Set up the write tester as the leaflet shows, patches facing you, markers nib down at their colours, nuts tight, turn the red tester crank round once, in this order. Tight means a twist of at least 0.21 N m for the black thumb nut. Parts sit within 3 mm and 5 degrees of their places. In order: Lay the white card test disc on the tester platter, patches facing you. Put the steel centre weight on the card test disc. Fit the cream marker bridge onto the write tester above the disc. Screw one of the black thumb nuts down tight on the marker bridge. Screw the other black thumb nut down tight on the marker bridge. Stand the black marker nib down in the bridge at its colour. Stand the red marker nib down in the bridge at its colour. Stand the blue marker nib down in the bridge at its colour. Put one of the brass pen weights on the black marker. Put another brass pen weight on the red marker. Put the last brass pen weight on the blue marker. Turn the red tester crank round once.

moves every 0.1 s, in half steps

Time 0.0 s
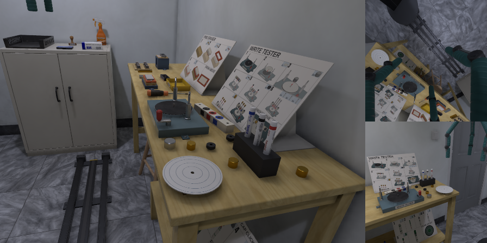C524 R419496379500600501404500472128e421405322

hold
B505500500
B518500500
B532500500
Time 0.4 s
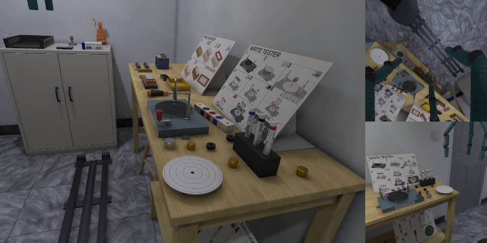C524 R417495383500600502404500472128e421405325

B539500500
B535500500
B522500500
hold
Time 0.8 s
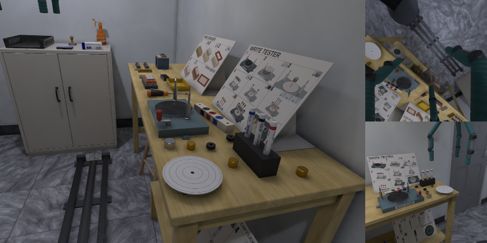C524 R413497397500600500404500472128e417406339

hold
hold
hold
hold
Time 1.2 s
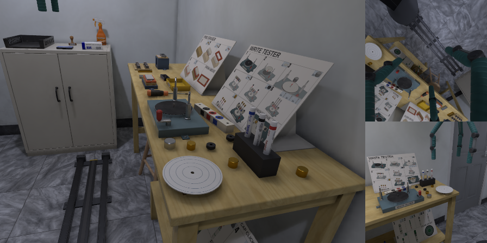C524 R414496396500600501404500472128e417405338

hold
hold
R524524478486480489460
R550552463470458478460
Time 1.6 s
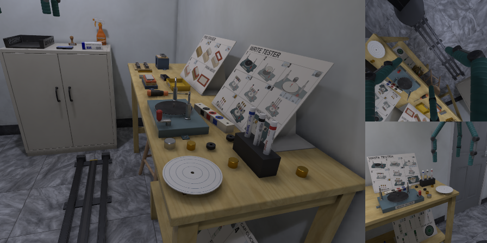C524 R417500392506600494408503462126e417406340

R556562462464450477460
R556560460464450477460
R557556458466450477460
R555554457466448477460
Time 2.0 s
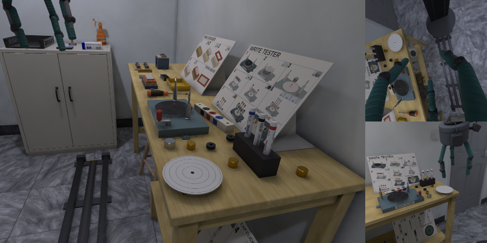C524 R430513383530592474430502429093e415413352

R554552461467448480460
R554554463465448481460
R554552463465448481460
R554552463465448481460
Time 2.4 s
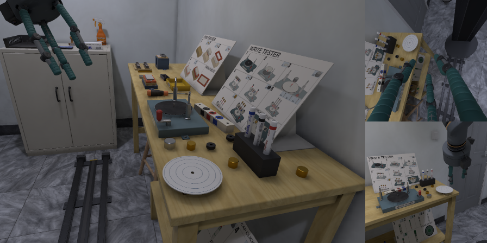C524 R442525375554578468463488408057e410422360

R551550465464448483462
R549550466464448485500
R549552466464448485500
R551552469464450485500
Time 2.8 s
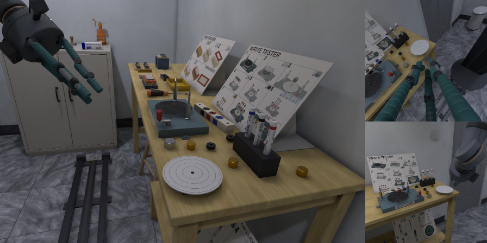C524 R453537367575561474498463407024e404434368

R551552469462448485500
R549550468460450484500
R549552468460452484500
R548552470460452484500
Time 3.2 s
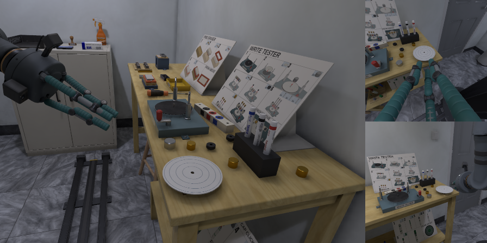C524 R464549360589545489524435428024e397454375

R548552470458452484500
R546552470458454484500
R547552468456456484500
R547554468454458483500
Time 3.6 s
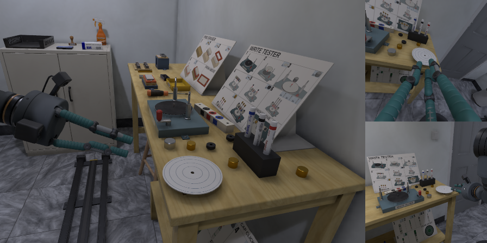C524 R475560353594532508533413464024e393482374

R547554468455460481500
R545552468455460481500
R538544472462468485500
R526532480472478489500
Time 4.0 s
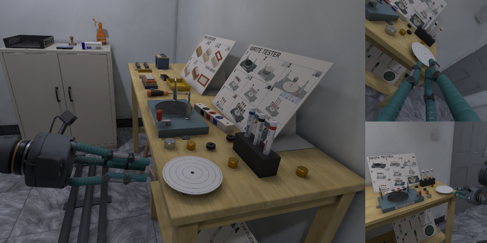C524 R484571346594524525525403501024e395508364

R514518490483488493500
hold
R500500500
hold
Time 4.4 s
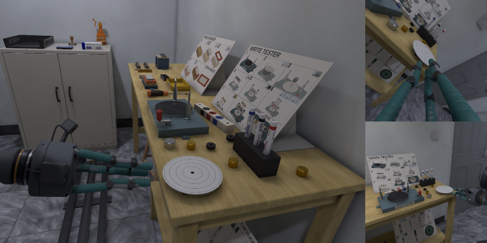C524 R485572346594523527522403507024e395512361

hold
hold
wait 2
R514520513
R528536524
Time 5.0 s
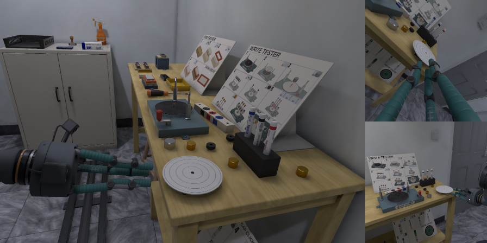C524 R486574347594524526523403506024e398512362

R539526521
R538508513
R529500507
R519500506
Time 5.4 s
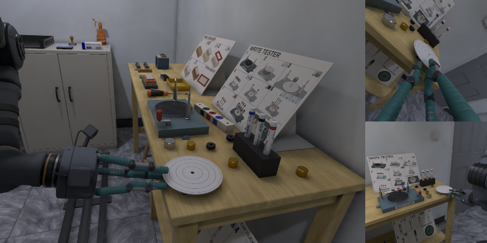C524 R494577350594524526523403506024e410513364

hold
hold
hold
R500500500500500500483
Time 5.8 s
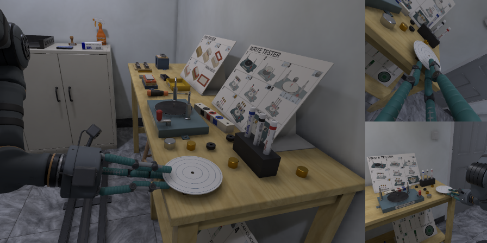C524 R495577351593524527523403506023e412513364

hold
hold
hold
hold
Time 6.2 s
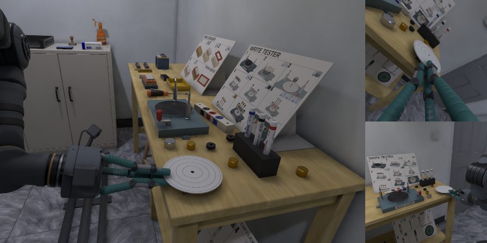C524 R495577351594524526523403506009e412513364

R500500500
R500498500500500500497
R500482500501500494500e501498504
R500466500504500489500
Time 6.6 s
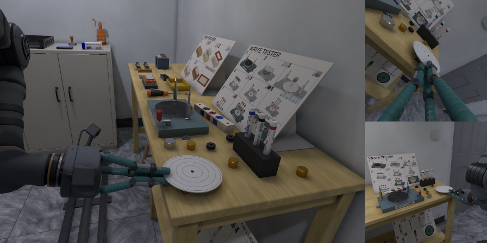C524 R495575351594521527520402506008e412513365

R500460500505500487500
R499458506504498489500
R490448531503492493500
R481442559501484496500
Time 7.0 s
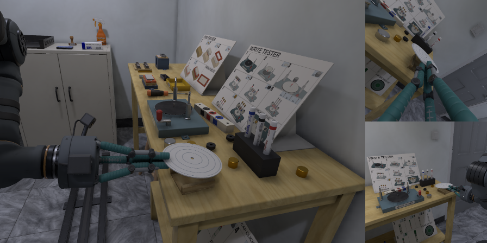C524 R495566354595513530513401503007e409510366

R475448577500480498500
R474458585500478498500
R473470591500478498500
R472480594503478496500
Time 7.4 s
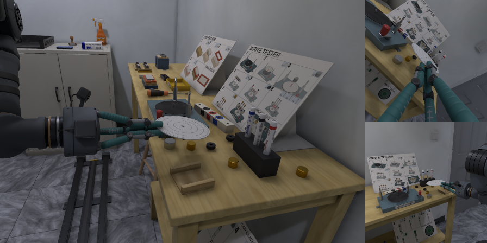C524 R489556372589513544512401506007e408498370

R472490596503478496500
R470498594500478498500
R470500594500478500500
R470500594502478498500
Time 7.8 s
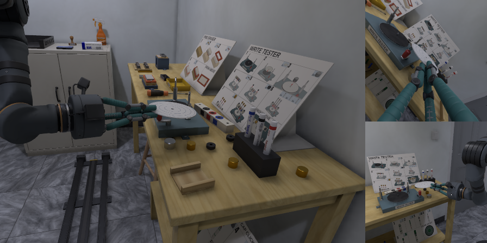C524 R483555393581512557510401507007e413491372

R470502596502476498500
R470502596500476500500
R470502596500478500500
R471502590500480500500
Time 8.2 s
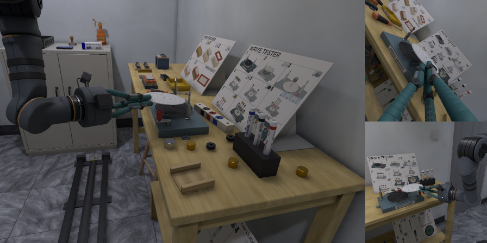C524 R476555414571511569508401508007e419488373

R481500556500486500500
R494500519
hold
hold
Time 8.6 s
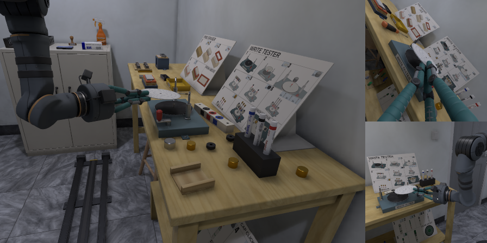C524 R474555421567511573508401508007e422488374

hold
hold
R500502498
hold
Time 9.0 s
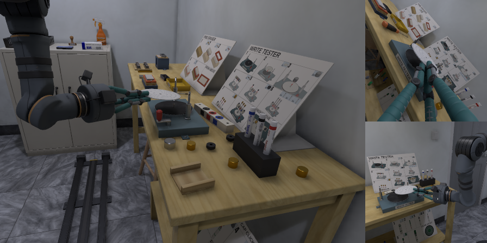C524 R474555421567511574508401508007e422488373

hold
hold
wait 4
R513514517
R527526531500500498500
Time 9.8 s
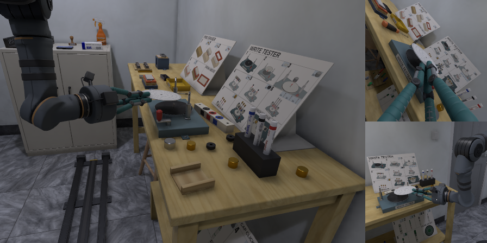C524 R477558424567511573507401508007e426491374

R536530537500500498500
R532530536
R529526532
R525524527500498500500
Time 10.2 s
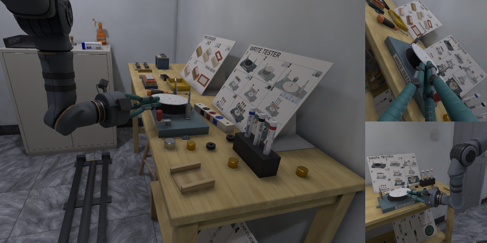C524 R482563431567510573506400507007e433496373

R522522522
R519518518e527520487
R508514512e517516483
R504510503
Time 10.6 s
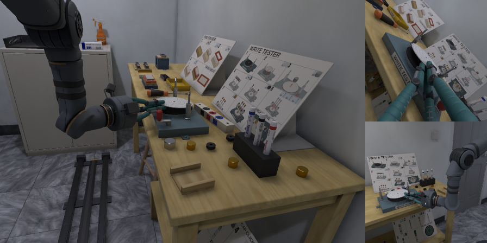C524 R486566435567510574507400507007e438501370

R498512500
R498518500
hold
hold
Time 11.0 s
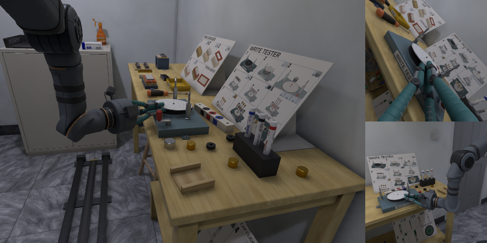C524 R485569434567510574506400507007e438503369

hold
R500500500500500500509
hold
R495500495
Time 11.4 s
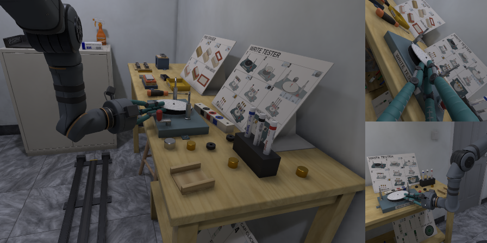C524 R485568434567510574506400507015e438503369

R490500488
R483502481
R476500475
R466482465
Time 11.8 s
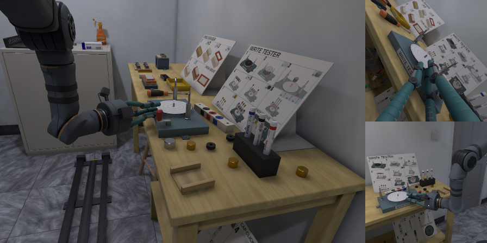C524 R481568430566510574507400507016e435502369

R461462458498504500533
R464470453482522501500
R467486449465540502500
R463496446458550506500
